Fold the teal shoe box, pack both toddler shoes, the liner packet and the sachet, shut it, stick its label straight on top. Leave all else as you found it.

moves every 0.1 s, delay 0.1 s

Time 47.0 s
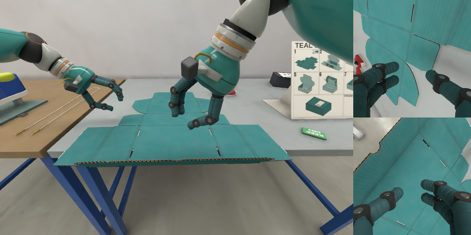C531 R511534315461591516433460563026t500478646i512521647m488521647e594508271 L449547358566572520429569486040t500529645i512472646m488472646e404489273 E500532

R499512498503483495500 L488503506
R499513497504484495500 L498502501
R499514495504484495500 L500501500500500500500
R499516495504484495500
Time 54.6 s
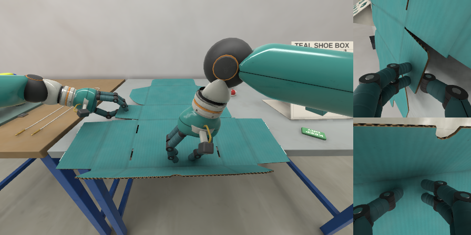C531 R510561311474596510403475493026t500478645i512521647m488521647e591509271 L457555359579548539449586498000t500509644i512492646m488491646e405505265 E500532

L499501501
hold
L499501501
hold
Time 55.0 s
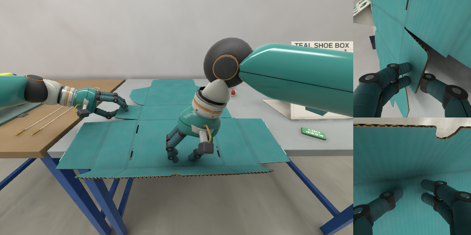C531 R510561311474596510403475493026t500478645i512521647m488521647e591509271 L456555359579548538449586498000t500509644i512492646m488492646e405505265 E500532

hold
hold
R501502501 L500500501500500504500t500483492i500514494m500514494
R501500502499500500500 L502499502499500509500t500482491i500515493m500515493
R501499502498500500500 L505499503499500513500m500515493
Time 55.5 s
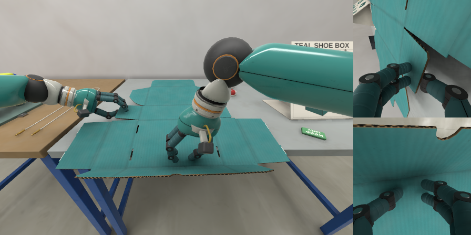C531 R510561311474596510403475493026t500478645i512521647m488521647e591509271 L456555359579548539448585498000t500509644i512492646m488492646e404504265 E500532

R501498502t500494502 L507498503499501516500i500516493m500516493
R500498501498500501500 L508499502498501518500e497474512
R500496503498501501500t500491502i500504500m500504500 L509499502498501518500e500472515
R497490511496501500500t500485500i500510500m500510500 L509499502498501518500
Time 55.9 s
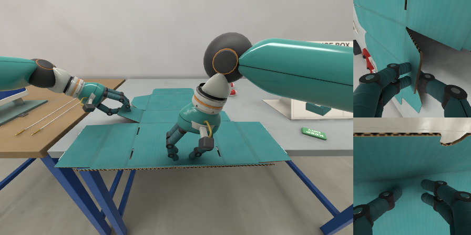C531 R510559312474596508403475493028t500476646i512521647m488521647e591508272 L458555360567564537431573498000t500508644i512492646m488493646e402496268 E500532

R493484518495499500500t500485499 L507499502498501517500
R492483519498496500500t500494499 L503498503499500511500
R494489516501493500500t500503499 L501501501
R497496512504489500500t500506499
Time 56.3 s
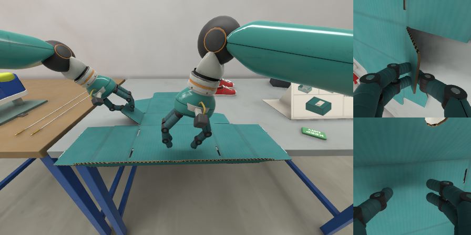C531 R508554317474597503404474494051t500462647i512529647m488529647e586504276 L461554361549580535415553498000t500508644i512492646m488493646e404487274 E500532

R499501509508486500500t500505499
R500503509510485500500
R501502509509485500500
R501503509509485500500t500501500
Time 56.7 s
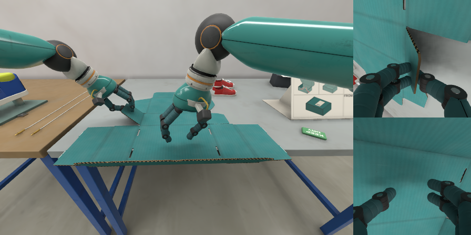C531 R507553322474596506406476475047t500467645i512531647m488531647e585502278 L461555361548580535415552497000t500508644i512492646m488493646e405487274 E500532

R500503509509485501500
R500503509509485501500
R501503509509485500500
R501503509509485500500
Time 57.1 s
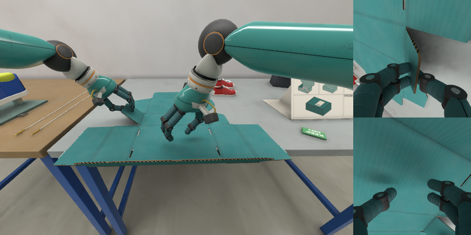C531 R507554327471595513417482448046t500468645i512531647m488531647e586501278 L461555361548580535415552497000t500508644i512492646m488493646e405487274 E500532

R500503509510485500500
R501503509510485500500
R501503508509485500500
R501505508508485500500
